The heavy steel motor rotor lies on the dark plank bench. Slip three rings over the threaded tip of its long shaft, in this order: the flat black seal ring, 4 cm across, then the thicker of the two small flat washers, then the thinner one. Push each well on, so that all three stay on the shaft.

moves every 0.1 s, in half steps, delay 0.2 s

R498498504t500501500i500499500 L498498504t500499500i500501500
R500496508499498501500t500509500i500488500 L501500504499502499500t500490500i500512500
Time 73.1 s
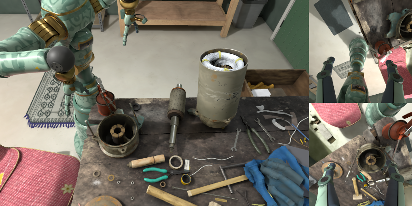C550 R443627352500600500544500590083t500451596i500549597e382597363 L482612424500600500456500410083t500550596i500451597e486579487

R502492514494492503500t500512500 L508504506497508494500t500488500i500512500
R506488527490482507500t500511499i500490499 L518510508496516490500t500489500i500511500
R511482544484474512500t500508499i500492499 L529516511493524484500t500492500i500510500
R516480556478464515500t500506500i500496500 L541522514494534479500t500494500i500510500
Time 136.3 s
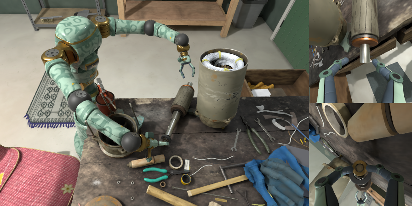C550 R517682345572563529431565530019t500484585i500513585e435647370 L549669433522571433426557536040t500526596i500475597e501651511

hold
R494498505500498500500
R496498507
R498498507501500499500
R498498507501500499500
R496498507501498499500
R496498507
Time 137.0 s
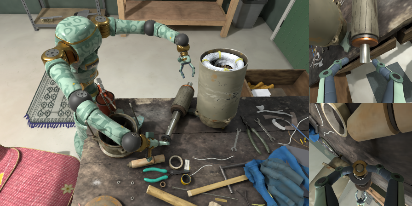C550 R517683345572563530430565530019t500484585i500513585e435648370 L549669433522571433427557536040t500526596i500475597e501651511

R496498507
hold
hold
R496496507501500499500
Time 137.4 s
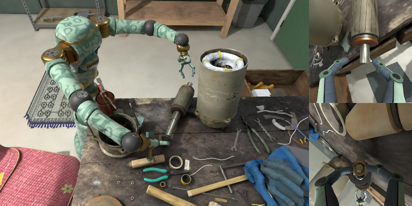C550 R517683346572562531431565530019t500484585i500513585e436648371 L549669433522571433427557536040t500526596i500475597e501651511

R498496510501498499500
R500498511502498496500
R498498513502498496500
R497498511501496499500
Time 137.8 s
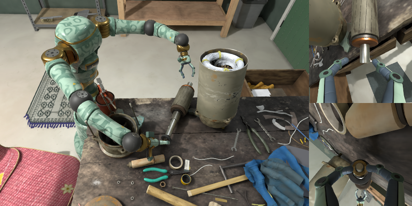C550 R518682347572561532431566530019t500484585i500513585e436648371 L549669433522571433427557536040t500526596i500475597e501651511

R498498510501496499500
R497498508
hold
hold
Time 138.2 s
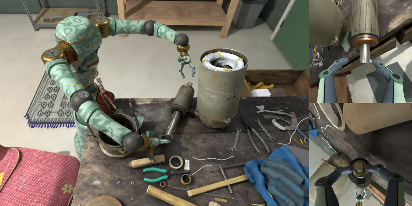C550 R518683348573560535431567529019t500484584i500513585e437649371 L549669433522571433426557536040t500526596i500475597e501651511

hold
hold
hold
R496498507
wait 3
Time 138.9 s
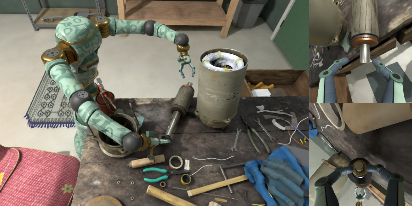C550 R518683348573559535431567529019t500484584i500513585e436649371 L549669433522571433427557536040t500526596i500475597e501651511

Rt500503498i500496498 Lt500506500i500493500
Rt500500501i500499500
Rt500498500i500502500 Li500495500
Rt500495500i500505500
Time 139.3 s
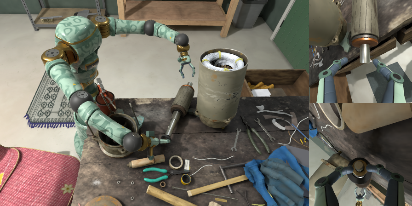C550 R518683348573559535431567529019t500484584i500514585e436649371 L549669433522571433427557536046t500529596i500472597e501651511

Rt500490500i500513500
Rt500488501i500518501
Ri500512501
Ri500505500
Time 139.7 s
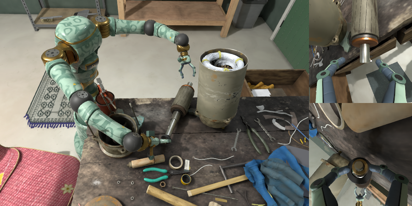C550 R518683348572559535431567529034t500476585i500521585e436649371 L549669433522571433426557536052t500532596i500469597e500651511

hold
hold
Rt500500499
hold
hold
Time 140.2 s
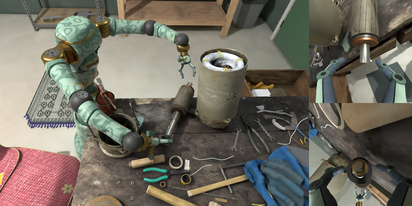C550 R518683348573559535431567529048t500470585i500529586e436649371 L549669433522571433426557536052t500532596i500469597e501651511

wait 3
R494496505500502500500
R491494503499504501500
R489488500496504504500 L496496504
R487480498493506507500e490472495 L496492507
R487470495493508507500 L494486514
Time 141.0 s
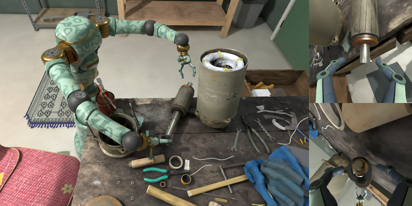C550 R518682348573560534431566530048t500470585i500529586e435648370 L549669433522571433426557536052t500532596i500469597e501651511

R489458494494506505500 L492478521
R490446495498504504500 L491474525
R490436498501502504500 L489470526
R486428499501500504500 L488470528
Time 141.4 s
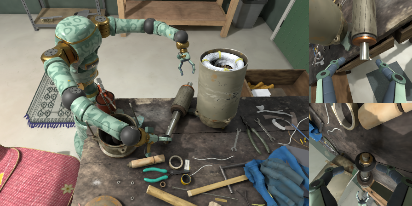C550 R516675346571565527430564530048t500470585i500529586e432641368 L548666436522571433427557536052t500532596i500469597e500650513

R481420504 L489472526
R479426506501500501500 L491476522
R481444506 L492482515
R488466505500500503500 L494490508
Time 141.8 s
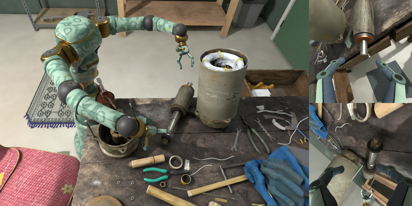C550 R514660346570566527428562531048t500470585i500529586e430634369 L546660442522571433426557536052t500532596i500469597e499648518

hold
R497496503500500500500
hold
L497498503
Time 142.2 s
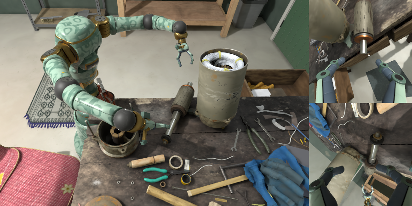C550 R512654346569567527428561531048t500470585i500529586e429630369 L546658443522571433426557536052t500532596i500469597e499647520

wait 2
L497498503
R496500501
hold
R497498503 L499498501
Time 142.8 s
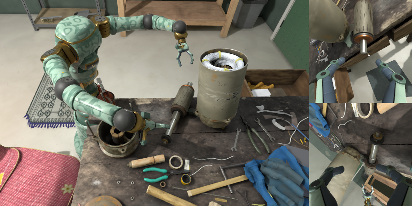C550 R512654346569567528428561532048t500470585i500529586e429630369 L545658443522571433426557536052t500532596i500469597e499647520

hold
hold
hold
hold
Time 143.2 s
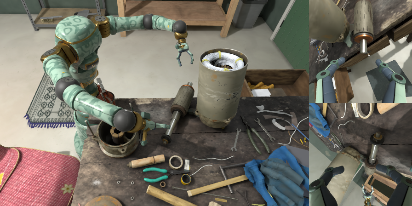C550 R512654346569567528428561531048t500470585i500529586e429630369 L546658443522571433426557536052t500532596i500469597e499647520

hold
hold
hold
hold
